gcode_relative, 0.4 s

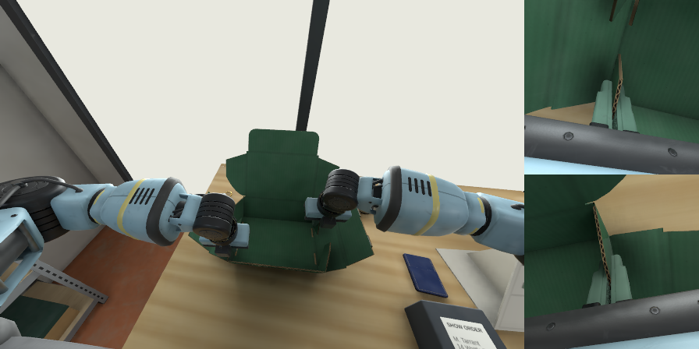R 530 -131 57, 25 3 -97, 3 -100 -2, 2. L 428 119 47, 20 -1 -98, 4 -100 2, 2. Base. Head 6 41. Camera 192 9 534, 75 8 -65, 10 -99 0

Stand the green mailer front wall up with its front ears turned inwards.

T1 G91 G1 X-11.2 Y-0.6 Z-7.2 A-0.1 B-11.7 C-0.1 S0.0
T2 G91 G1 X9.6 Y0.4 Z-8.3 A-0.2 B14.5 C0.1 S0.0
